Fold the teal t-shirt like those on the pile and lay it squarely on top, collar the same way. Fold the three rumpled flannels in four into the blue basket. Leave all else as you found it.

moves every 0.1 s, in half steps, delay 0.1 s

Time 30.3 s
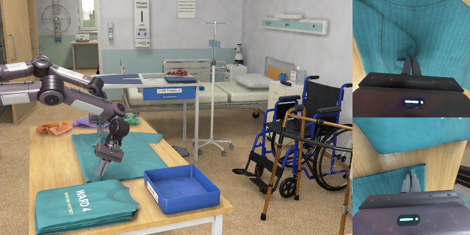C516 R419667617461591485415458469004e381573598 L396668746500600500594500535004e326571735

hold
hold
R491500495
R489500494 L496498499
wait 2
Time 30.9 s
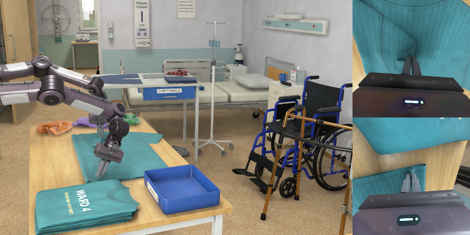C516 R419668616461591485415458469004e381573597 L396668746500600500594500535004e326571735

hold
hold
R492498497502500501532 L497498498500500500532
hold
R495498496
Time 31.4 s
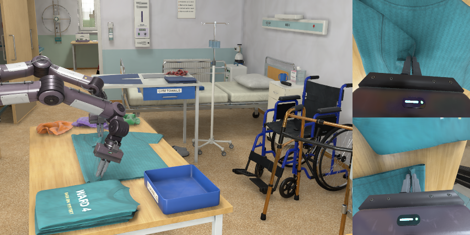C516 R418668616461591486415458469004e381573597 L396668746500600500594500535004e326571735

hold
hold
hold
hold
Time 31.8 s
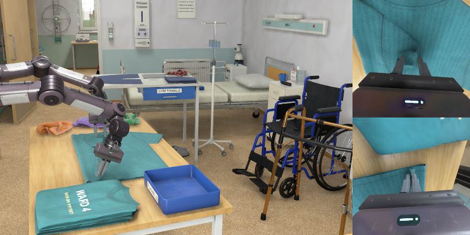C516 R419668616461591486415458468004e381573597 L396668746500600500594500535036e326571735

hold
hold
hold
hold
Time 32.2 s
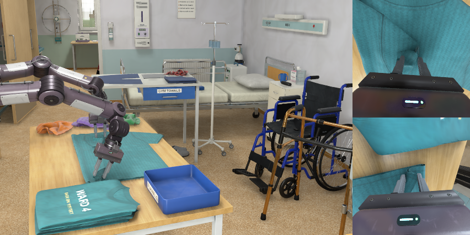C516 R419668616461591486415458468036e381573597 L396668746500600500594500535036e326571735

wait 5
R497498498 L500496500
R504494501e494524533 L510488503
Re494524531 L516484505
hold
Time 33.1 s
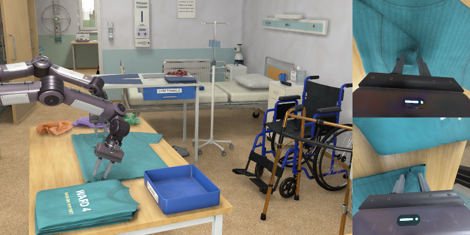C516 R420667616461591486415458469036e381575599 L397667746500600500594500535036e327571734

L500496500
hold
R491498498498500499500
hold
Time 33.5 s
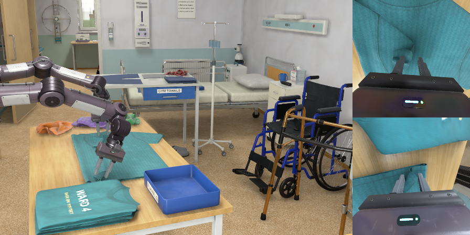C516 R420667617461591486415458468036e381575600 L399666747500600500594500535036e328571732

R492500497
hold
hold
hold
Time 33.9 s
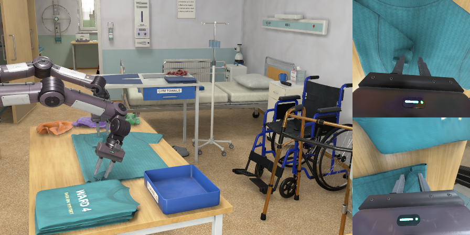C516 R420667617461591485415458469036e381575600 L399666747500600500594500535036e328571732

hold
R492498497 L494498498
hold
L494498498
R492498497
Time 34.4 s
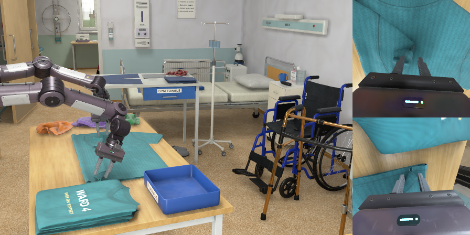C516 R420667617461591485415458469036e381575600 L399666747500600500594500535036e328571732

hold
hold
R494502495502500497500 L496494499
R500502497506500489500 L494488498
R512498501508500481500 L492476497
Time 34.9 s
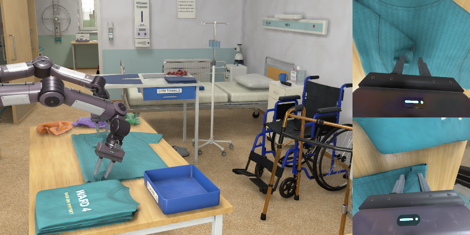C516 R420667617462591486414459468036e381575598 L399666747500600500594500535036e328571733

R521496506511500473500 L489466494
R530496511512500469500 L485460493500494500500
R537494514512500469500 L482456494500488500500
R540492516511500470500 L478454493500484500500
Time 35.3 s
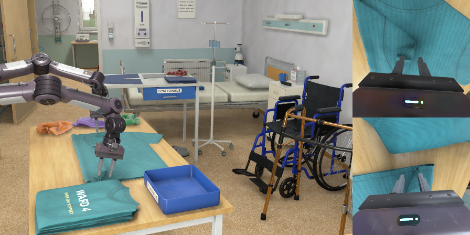C516 R425667618480598493408478466036e383569582 L398659746500600500593500537036e326567735

R540488516511500473500 L472450491498482499500
R522474507508508481500 L469448488498480499500
R498460499503518490500 L467448487497478498500
R483450492501522496500 L465452486497478498500e472476516
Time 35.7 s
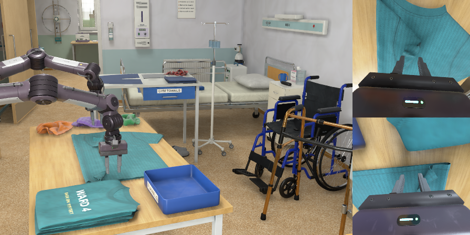C516 R433664621499600500405499467036e382567574 L392648744501600500587499549036e319561740

R477444490500520500500e491470483 L467458487496480499500e474472510
R477440487500518500500e490466484 L470464487496484499500e477478510
R476442489500516500500e489470481 L470466487497486498500e475478509
R471444488502518501500 L467466487498484499500e474476507
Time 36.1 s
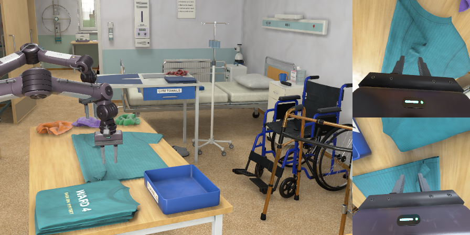C516 R429652619501600500402501482036e380560567 L386639741503600497579499561036e310555745

R469444488502520501500 L464464487498482499500e473480509
R467448487503524500500e483468476 L463464486498480499500e471480508
R463452486503526500500e481470472 L463466486498480499500e471478505
R460452486504526501500e478472470 L463470486498480499500e471482505
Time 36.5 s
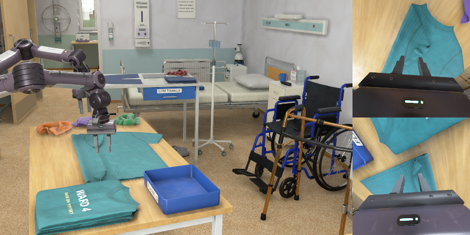C516 R423640617501600502400501498036e376554560 L379631739505600497570499572036e302550748

R457454484504526501500e476474469 L463472486498480499500e471484505
R455458483503524500500e476478466 L463472486498482499500e470482502
R454458484503522500500e473476469 L464472484498484499500e472486503
R454460484504520501500e472480468 L463474486498484499500e472492506
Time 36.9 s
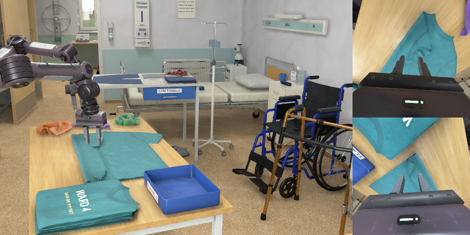C516 R414630614502600504402501518036e370548551 L371625736506600496558499581036e293546750

R452460483504520501500e472482468 L463474486498484499500e472490503
R452460483503520500500e469480471 L463476486500486500500e473484499
R452460483503518500500e471484472 L463476486500486500500e474488500
R461468485503516500500e474488477 L469480488498488499500e478496503
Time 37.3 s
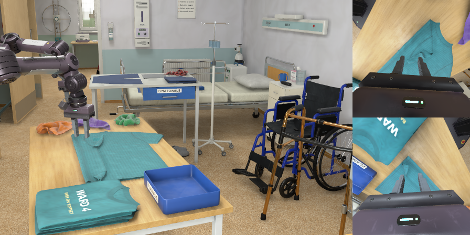C516 R404621610503600507406501533036e362543543 L363620733508600497548499588036e285543751

R470478489502512501500e479484488 L477484490498492499500
R482488494e487486497 L488492496499494502500
L496496499
R500498500500500500500 L498500499500500500500
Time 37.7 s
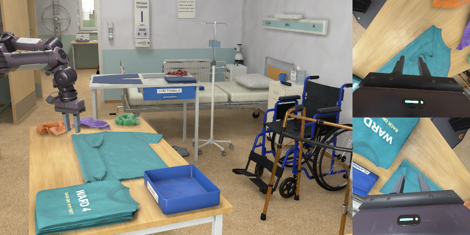C516 R398616608504600508409500542036e357541538 L358616731508600496542500591036e281543752

L498500499
hold
hold
hold
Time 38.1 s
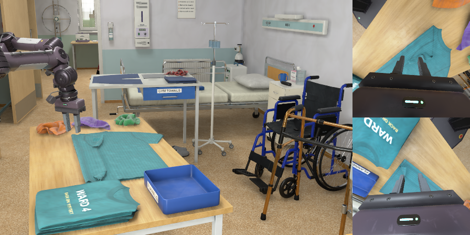C516 R398616608504600508409500542036e357541538 L358616731508600496542500591036e280543752

R502500501
hold
hold
hold
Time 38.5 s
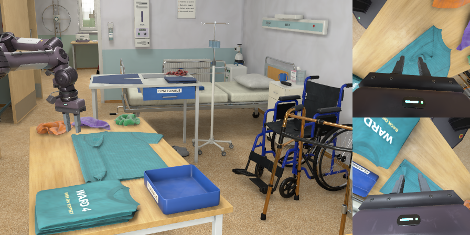C516 R398616608504600508409500542036e357540539 L358616731508600496542500591036e280543752

R498500499500500500519
R505512504500498500500
R511528509497494500500
R520546513497492500500
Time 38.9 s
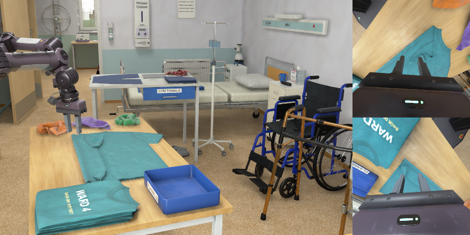C516 R399618609504600508408500540036e358541539 L358616731508600496542500591036e280543752

R526560518497490500500
R528564519496486502500
R526564518494486501500
R525566517494486501500
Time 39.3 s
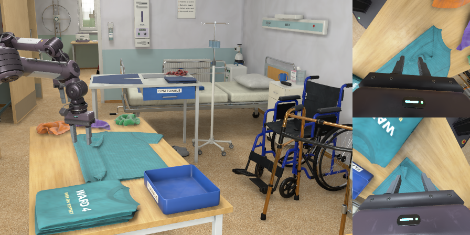C516 R405632613502600504405500532055e365543547 L358617731508600496542500591036e280543752

R523566516494484501500e538530545
R522568514496486502500e536540538
R520570510497488500500e534548532
R517570508498492499500e529552525
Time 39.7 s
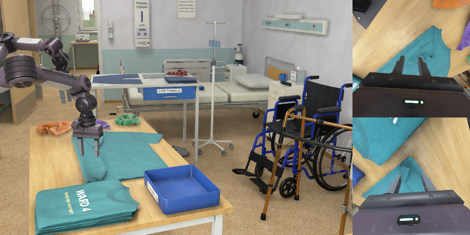C516 R411647617500600501402500521055e373549556 L358617731508600496542500591036e280543752

R514568508501494498500e525554520
R508556506501496498500e519546518
R503538502e512526514
R500520500500498500500
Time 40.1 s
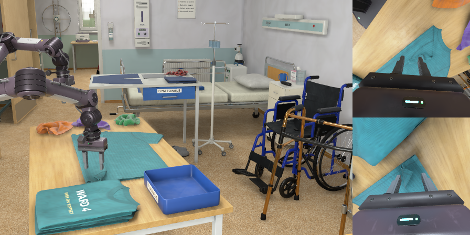C516 R414661618500600500401500517055e378560560 L358617731508600496542500591036e280543752

hold
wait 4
R500498497
hold
hold
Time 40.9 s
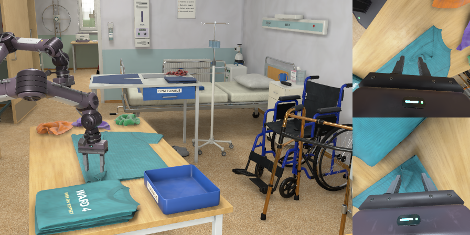C516 R414663618500600500401500516055e378561561 L358617731508600496542500591036e280543752

hold
R503500500500498500529
R507502501500494500500
R510506503500490500500
R512508504501488498500e506512512
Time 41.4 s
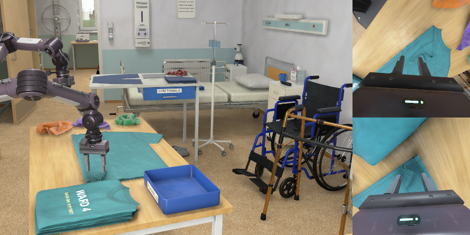C516 R416663618500600500401500513055e379561561 L358616731508600496542500591036e280543752

R513510503501486498500e507520511
R510514500500486500500e507520511
R506514499500488500500e506514512
R501516498
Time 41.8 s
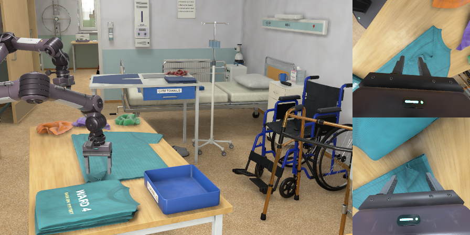C516 R418666619500600500400500503084e380564563 L358616731508600496542500591036e280543752

R498518499500498500500
R497518500
R498516499
R498510499
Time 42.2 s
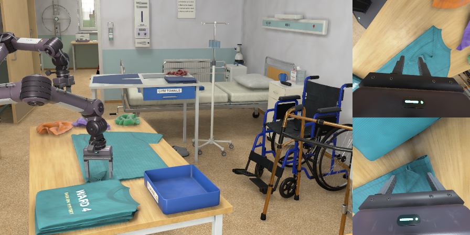C516 R419670619500600500400500501084e380566564 L358616731508600496542500591036e280543752

hold
hold
hold
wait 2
R506500499
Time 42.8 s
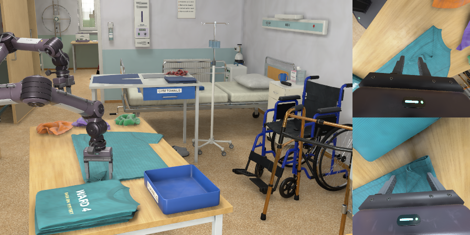C516 R419671619500600500400500501084e381567564 L358616731508600496542500591036e280543752

R514500498
R521500499
R528498497
R530498498
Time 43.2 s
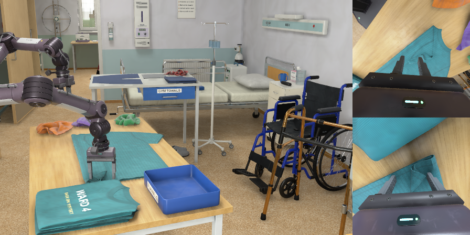C516 R423671619500600500400500501084e381568566 L358616731508600496542500591036e280543752

R531498499
R532498497
R531498499e506518522
R530498498e505520519
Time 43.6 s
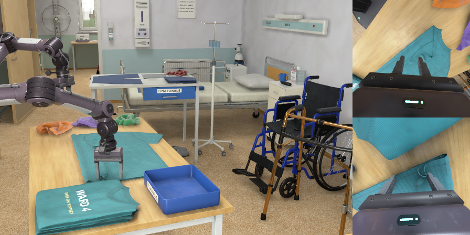C516 R430671619500600500400500501084e382569570 L358616731508600496542500591036e280543752

R530496498
R530494498
R527488498
R521480499
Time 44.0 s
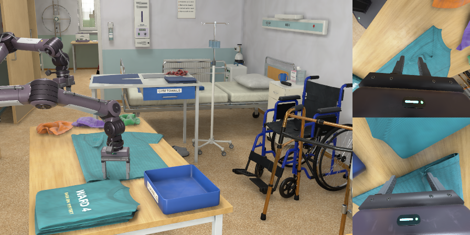C516 R437670619500600500400500501084e383571575 L358617731508600496542500591036e280543752

R514472498
R510468497
R505468497
R502474497
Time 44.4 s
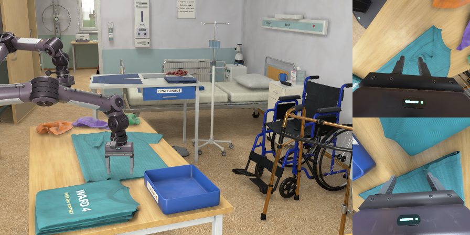C516 R441665619500600500400500501084e383570577 L358617731508600496542500591036e280543752

R501480498
R498488499
hold
hold
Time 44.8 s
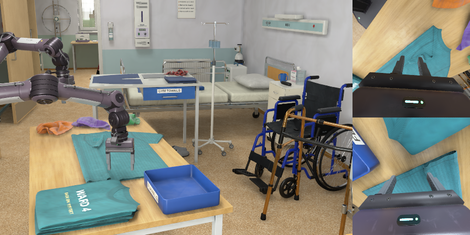C516 R441661619500600500400500501084e382568578 L358617731508600496542500591036e280543752

R497500498
hold
hold
hold
R497500498
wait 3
R494498498
B501500500
R492498497 B502500500
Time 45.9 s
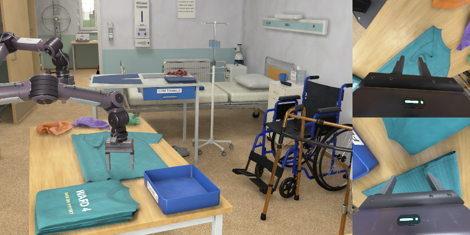C516 R441661619500600500400500501084e382568577 L358617731508600496542500591036e280543752

R491500495 B504499500
R488500496 B505499500
R485498496 B507500500
R484498495 B508500500
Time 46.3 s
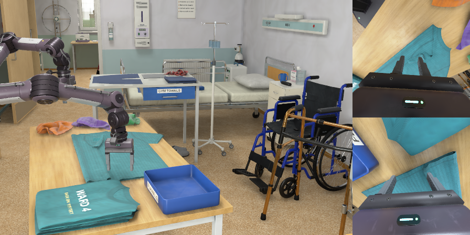C516 R441662619500600500400500501084e384567576 L360616731508600496542500591036e282543752

R482498494 B509500500
R478498493 B510499500
R476498491 B511499499
R476500491 B511499500
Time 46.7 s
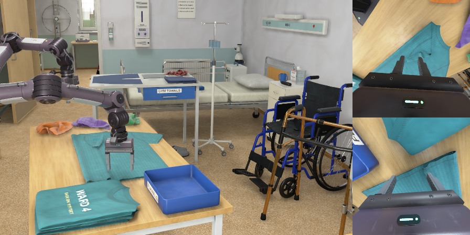C516 R441661619500600500400500501084e387567573 L364617733508600496542500591036e285543753

R475500490 B512500500
R472498491 B514499500
R472498491e495492483 B515499500
R472500491 B515499500
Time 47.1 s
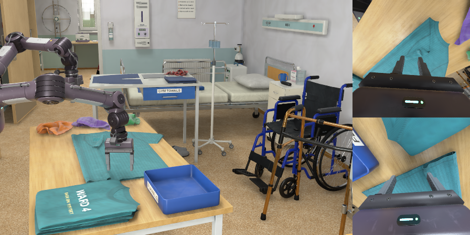C516 R441661619500600500400500501084e391566569 L369616734508600496542500591036e291543755

R470498489 B515499500
R467498490 B515499500
R467498490 B516499500
R467498490 B517499500
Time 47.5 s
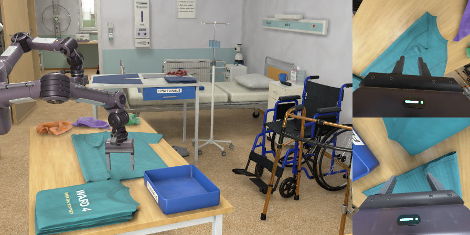C516 R441661619500600500400500501084e396565565 L376617736508600496542500591036e297543757

R467498490 B517499500
R467500490 B516500500
R467500490 B516500499
R467498490 B516499499
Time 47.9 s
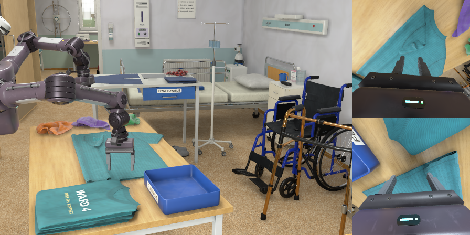C516 R441661619500600500400500501084e401565562 L383617738508600496542500591036e304543759

R467498490 B516499500
R470500489 B516499501
R472500491 B515499500
R471498492 B515499500
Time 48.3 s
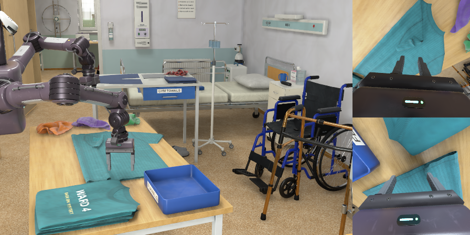C516 R442661619500600500400500501084e406565559 L390616740508600496542500591036e311543761

R471498492e495494493 B514499500
R473498492 B513499500
R476498491 B512499500
R478498493 B511500500
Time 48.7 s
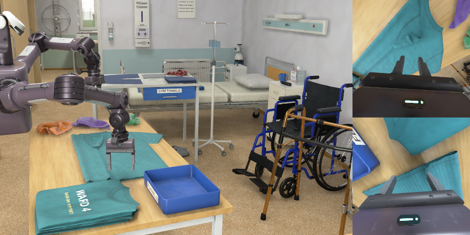C516 R442661619500600500400500501084e410564557 L396617742508600496542500591036e317543763

R479498494 B510500500
R481498495 B509499499
R484498495 B508499500
R485500493 B507500500
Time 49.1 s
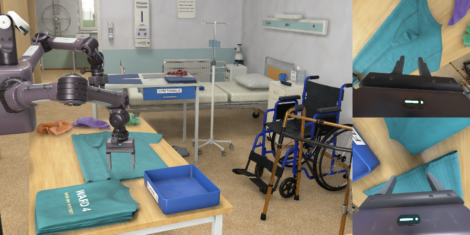C516 R442661619500600500400500501084e413565556 L400617743508600496542500591036e322543764

R487500495 B506500500
R490498497 B505500500
R493498499 B503500500
R496498499
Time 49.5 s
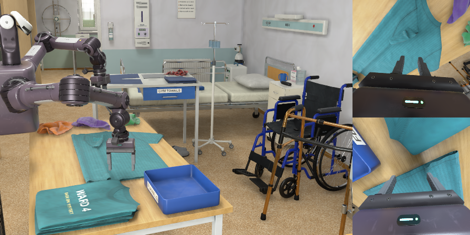C516 R442661619500600500400500502084e415565555 L402616744508600496542500591036e324543765

hold
hold
hold
R498500499
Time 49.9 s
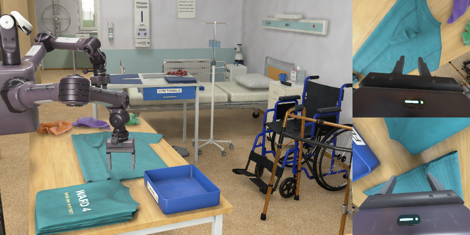C516 R442661619500600500400500502084e415565555 L402616744508600496542500591036e325543765

hold
hold
hold
R505496504500498500460 L488514493500496500521
R514496508500496500460 L477530487502490501500
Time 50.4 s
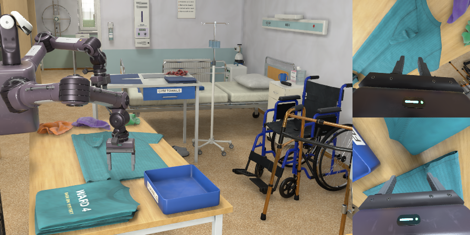C516 R442661619500600500400500501084e415565555 L402617744508600496542500591036e325543765

R522494514500494500460 L465548483500482503500
R528494519500492500500 L458560479500478503500
R533492523500490500460 L453566476500476503500
R534492522500488500467 L453568476499474504500e494524511
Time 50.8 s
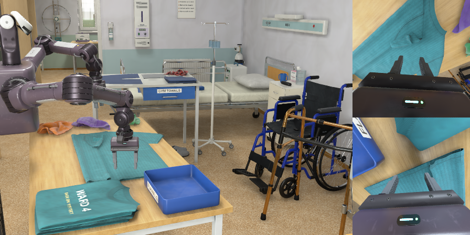C516 R447661622500600500400500497065e417564560 L396627741507600498531500595051e322548768

R535494520501488498500 L453568476499472504500e499520507
R537496521501488498500 L456566475502470504500
R538496520498488499500 L460562476501470506500
R540496521500488500500 L465558480501470506500
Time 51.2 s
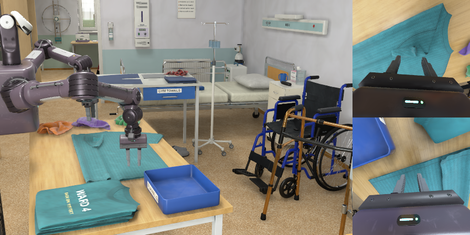C516 R455659627500600500401500488032e420564567 L386642735504600500509500600057e321553770

R541496522500488500500 L471554485500470503500
R546498523501488498500 L477552487500474503500
R557502524501486498500e515500562 L481552488500484503500e519526505
R569506529500486500500 L486554489500492500500e514540508
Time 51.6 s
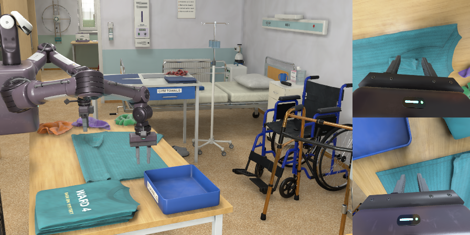C516 R465659632500600500402500479032e423564576 L380655732501600500487500599057e324558772

R575508531498484499500 L489554491500496500500e514544508
R571512530500482497500 L489552494500496500500e513540505
R554516522 L498542496e512534504
R536516513501498498500 L504530498
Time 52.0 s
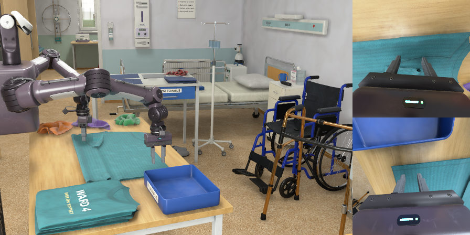C516 R481661639500600500406500466032e426566594 L378667730500600500482499598057e326567773

R518510504 L502514497
hold
hold
R497498498500500500500
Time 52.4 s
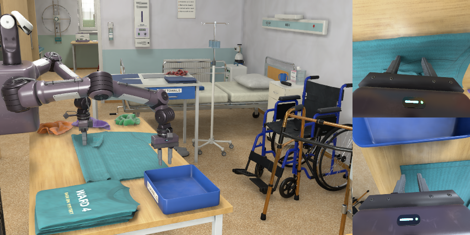C516 R486664641500600500406500465032e426569600 L378671730500600500482500598057e328570773

hold
hold
hold
hold
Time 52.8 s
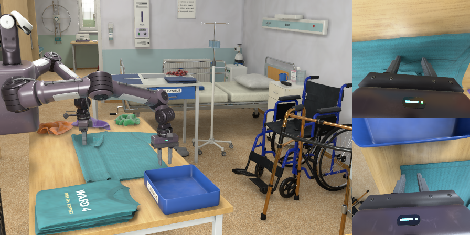C516 R486664641500600500406500465032e426569601 L378671730500600500482500598057e328570773

L500498497
L501498498
hold
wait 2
L507500501
